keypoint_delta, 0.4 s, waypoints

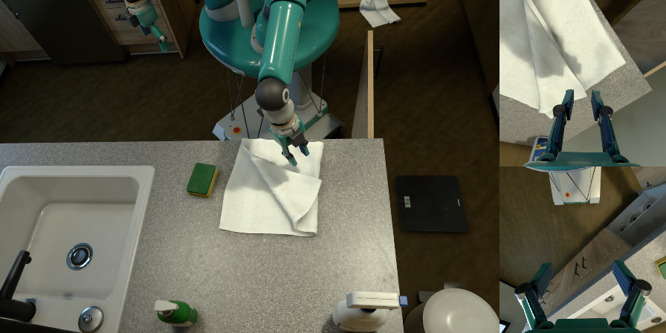R -395 743 877, 0 100 0, 65 0 -76, 96. L 2 850 506, 20 98 -9, 79 -11 60, 30. Camera 1821, -13 86 49, 99 15 0

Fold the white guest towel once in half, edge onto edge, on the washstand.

R500500500 L563528448472507511498496486
